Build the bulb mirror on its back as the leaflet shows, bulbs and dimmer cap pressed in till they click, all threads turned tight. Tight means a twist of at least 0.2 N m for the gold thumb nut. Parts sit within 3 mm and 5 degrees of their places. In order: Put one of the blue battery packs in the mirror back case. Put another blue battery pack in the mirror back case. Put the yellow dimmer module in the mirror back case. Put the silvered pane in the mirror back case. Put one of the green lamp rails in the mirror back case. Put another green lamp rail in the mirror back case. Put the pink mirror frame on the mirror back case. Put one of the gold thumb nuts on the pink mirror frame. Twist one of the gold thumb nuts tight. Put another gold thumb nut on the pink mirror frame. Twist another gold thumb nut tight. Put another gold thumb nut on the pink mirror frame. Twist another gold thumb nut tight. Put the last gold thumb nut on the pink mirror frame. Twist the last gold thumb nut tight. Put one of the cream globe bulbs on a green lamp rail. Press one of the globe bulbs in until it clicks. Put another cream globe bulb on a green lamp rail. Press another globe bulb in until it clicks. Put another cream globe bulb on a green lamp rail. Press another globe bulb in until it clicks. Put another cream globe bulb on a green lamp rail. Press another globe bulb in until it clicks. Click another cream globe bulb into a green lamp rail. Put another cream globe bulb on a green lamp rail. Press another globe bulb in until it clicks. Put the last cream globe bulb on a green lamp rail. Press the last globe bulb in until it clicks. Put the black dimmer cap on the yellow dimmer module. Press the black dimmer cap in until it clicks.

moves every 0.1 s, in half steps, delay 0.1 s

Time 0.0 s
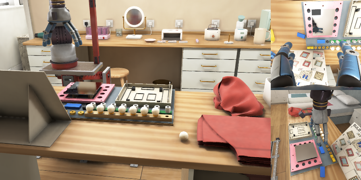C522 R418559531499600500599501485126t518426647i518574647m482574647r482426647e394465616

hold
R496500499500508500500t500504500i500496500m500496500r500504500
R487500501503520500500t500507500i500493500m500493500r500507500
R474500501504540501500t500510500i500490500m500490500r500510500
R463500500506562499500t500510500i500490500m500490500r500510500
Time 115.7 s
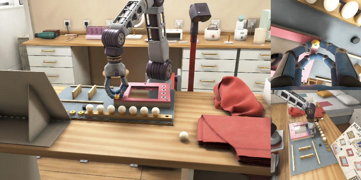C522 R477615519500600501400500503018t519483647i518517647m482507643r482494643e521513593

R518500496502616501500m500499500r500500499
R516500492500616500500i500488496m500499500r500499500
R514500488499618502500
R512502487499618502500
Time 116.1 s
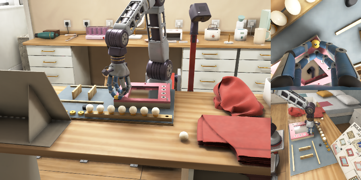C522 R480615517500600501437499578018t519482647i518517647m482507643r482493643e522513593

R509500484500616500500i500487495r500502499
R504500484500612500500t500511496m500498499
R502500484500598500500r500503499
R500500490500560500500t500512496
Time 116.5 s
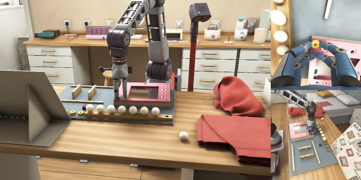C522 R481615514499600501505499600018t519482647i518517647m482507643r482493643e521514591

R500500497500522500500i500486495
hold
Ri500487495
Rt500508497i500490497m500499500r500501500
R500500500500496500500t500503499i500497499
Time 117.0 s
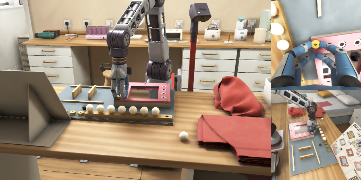C522 R481615513500600501522499597018t519483647i518517647m482507643r482493643e521514590

R500500503500482500500t500499500i500501500m500501500r500499500
R500500510500442500500
R500500517501404498500t500499500m500501500r500499500
R496500519501386498500t500499500i500501500m500502500r500498500
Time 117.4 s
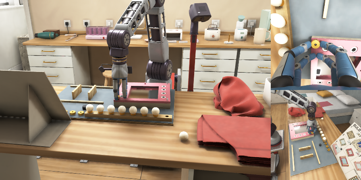C522 R481615515500600501482499598022t519480648i518519647m482508643r482492643e521514591

R492500519500382500500t500498500i500503500m500503500r500497500
R487500515500380500500t500496499i500505499m500508501r500492501
R485500511500380500500t500497499i500503499m500510502r500490502
R483500507500380500500t500499499m500509503r500490503
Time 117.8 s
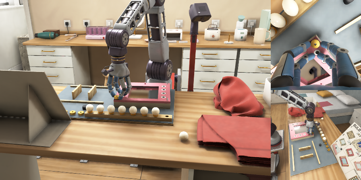C522 R479616518500600501413499549029t519477647i518522646m482514644r482486644e521513593

R482500504500380500500m500507502
R480500500501380498500t500501500r500496502
R481500496501380498500m500503501
R481500492500380500500r500498500
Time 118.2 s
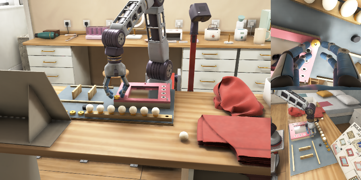C522 R475616519500600501407500463029t519478647i518522646m482521646r482479646e520514592

R484500488500380500500r500499500
R486500485500382500500
R491500481501382498500
R497500480500380500500
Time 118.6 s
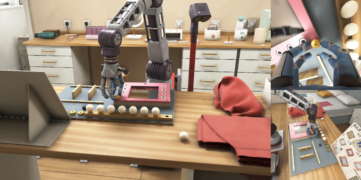C522 R472615516500600501460501408029t519478647i518522646m482522647r482478646e518514590

R501500481500380500500
R503500482500380500500
R507500483501380498500
R512500484501380498500
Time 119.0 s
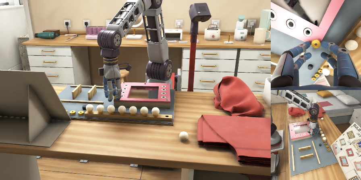C522 R472615512500600501556501417029t519478647i518522646m482522647r482478646e517515586

R515500486500380500500
R517500490500382500500
R521500495500382500500
R520500500501380498500
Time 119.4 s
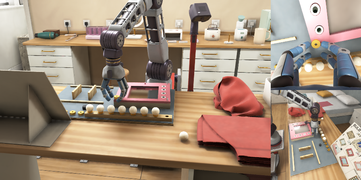C522 R475616510499600501598501479029t519478647i518522646m482522647r482478646e517516585

R519500504501382498500
R517500507500388497500
R513500509498400499500
R508500506500438500500
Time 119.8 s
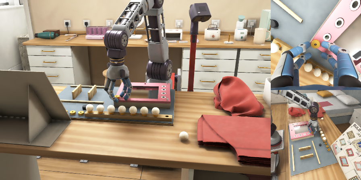C522 R480615511500600501575500566029t519478647i518522646m482522647r482478646e520515588

R503500502
R500500500500496500500
hold
hold
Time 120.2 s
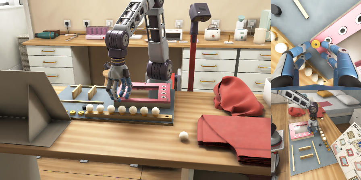C522 R480615511500600501567499574029t519478647i518522646m482522647r482478646e520515588

R500500500500502500500t500502500i500499500m500498500r500501500
R500500500500504500500t500505500i500496500m500495500r500505500
R500500500500506500500t500508500i500492500m500491500r500508500
R500500500500508500500t500507500i500490500m500493500r500510500
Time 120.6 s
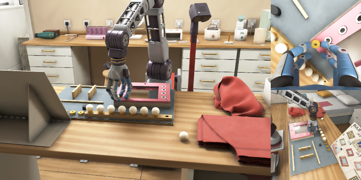C522 R480615511500600501569500573024t519481647i518520646m482519647r482481646e520515588

R498500499500514500500t500500499i500496500m500495500r500505500
R497502498500528500500t500499499i500501500m500495500r500505500
R492502494500562500500t500513495i500485494m500486494r500512494
R486500492500596500500t500524490i500471485m500473485r500526485
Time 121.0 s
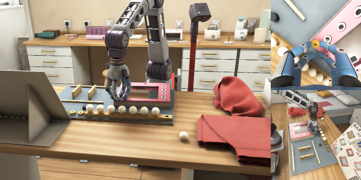C522 R479616511500600501580500560021t519481647i518518647m482512647r482488646e520515588

R482500494500612500500t500531485i500461477m500466477r500533478
R481500499500616500500m500472481r500528481
R480500503499616502500i500461477r500527482
R481500506500616503500
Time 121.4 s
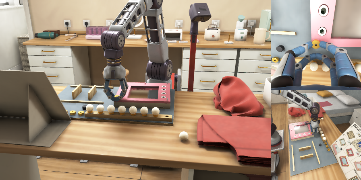C522 R476616510500600501598500482016t518484646i518517646m482505643r482495642e518516586

R483500510500616500500t500527486
R486500512500616500500
R489500515500614500500
R493500517500614500500
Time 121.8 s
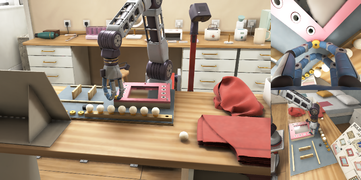C522 R472616512500600501541501409016t519485646i518517646m482505643r482495642e517515587

R496498519499616502500
R499498519500616503500
R504500518502616501500
R507500517500616500500
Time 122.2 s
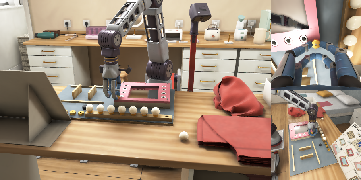C522 R472616516499600501468501405016t519484646i518517646m482505643r482495642e518515589

R511500515500616500500
R513500512500616500500
R516500509500614500500
R515500506499610502500
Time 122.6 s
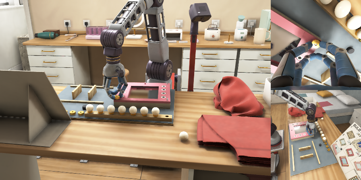C522 R475616519500600501407500463016t519484646i518517646m482505643r482495642e519514592

R513500502500590500500
R509500501500562500500
R504500501502534501500
hold
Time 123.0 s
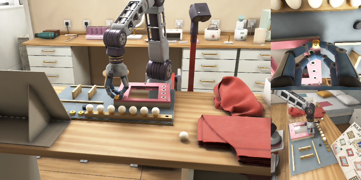C522 R478616519499600501402499521017t518484646i518517646m482505643r482495642e521513593

hold
hold
R502500501500518500500
R506500499500536500500
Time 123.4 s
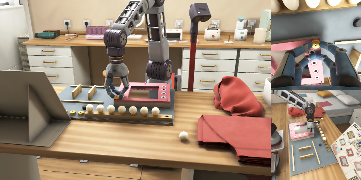C522 R478616519499600501403499523017t518484646i518517646m482505643r482495642e521513593

R506500499500536500500
R504500501500528500500
R503500500500516500500
hold
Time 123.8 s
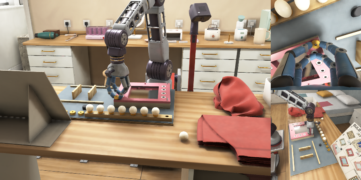C522 R479616518500600501410499544017t517484646i518517646m482505643r482495642e521513593

Ri499461477
Ri499461477
Rt501521490i499469484m500479487r500521488
R500498503t501507497i500489496m500492496r500508496
Rt500499500i500500501m500500501r500500501
R500498500i500501500m500501500r500499500
R500496500
R498482499500498500500t500500499i500500499m500500499r500500499
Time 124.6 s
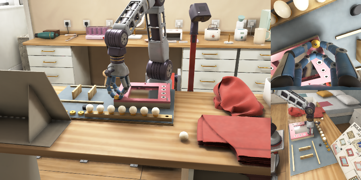C522 R479615518500600501411499545021t517482647i518519647m482507644r482493644e521513593

R491468496500492500500t500498499i500502499m500502499r500498499
R468468489500472500500t501494500i500506500m500510501r500490501
R444478482500452500500t501493500m500514502r500486502
R424488475500436500500t501496500i500504500m500514503r500487503
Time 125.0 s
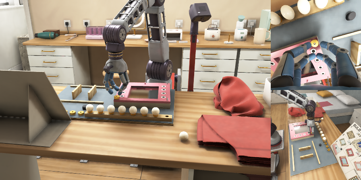C522 R474610517500600501405499532028t517478646i518522647m482512644r482488643e519514592

R414492472500426500500r500491502
R411498470500422500500r500495502
R411500470500420500500m500503501r500497501
R411504470499420502500
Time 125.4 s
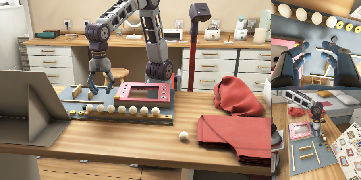C522 R456608511500600501402500478033t518476646i518525646m482523646r482477646e508519582

R411506470499422502500
R411510470500422500500r500499500
R412514471500420500500
R411520473499422502500
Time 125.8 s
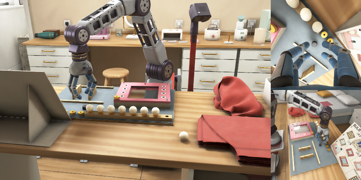C522 R436610505500600501431501428033t518476646i518525646m482524647r482476646e496527572

R414524472499424502500
R426532476499434502500
R442536481500450500500
R467532488500472500500
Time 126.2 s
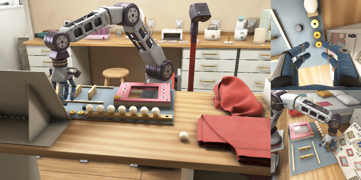C522 R421615500500600500472500404033t518476646i518525646m482524647r482476646e486535566

R489526495499488502500
R498514499
hold
R500502500
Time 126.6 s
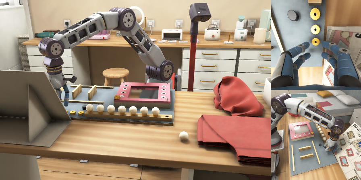C522 R416620498500600500485500401033t518476646i518525646m482524647r482476646e482538564

hold
hold
hold
R502510501
R502520501500500497500
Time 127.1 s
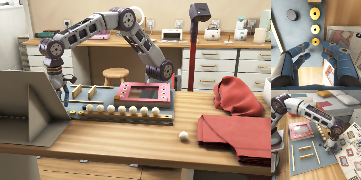C522 R416621499500600500485500401033t518476646i518525646m482524647r482476646e482538564

R501522498
R500518500
R500510500
hold
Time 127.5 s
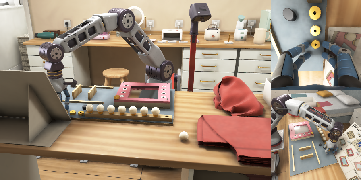C522 R417625499501600500485500401033t518476646i518525646m482524647r482476646e482539563

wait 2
R500502500t500502500i500497500m500496500r500503500
Rt500506500i500493500m500495500r500507500
Rt500509500i500490500m500495500r500510500
Rt500504501i500495500m500495500r500505500
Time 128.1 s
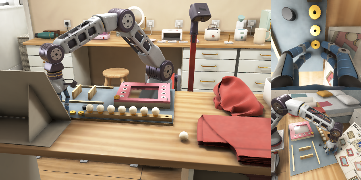C522 R417625498501600500485500401023t518480646i518520647m482520647r482481647e482539563

Rt500499500i500499500m500495500r500505500
Rt500501500i500498500m500499500r500501500
Rt500507497i500490496m500493497r500508497
Rt500513496i500482494m500486494r500514494
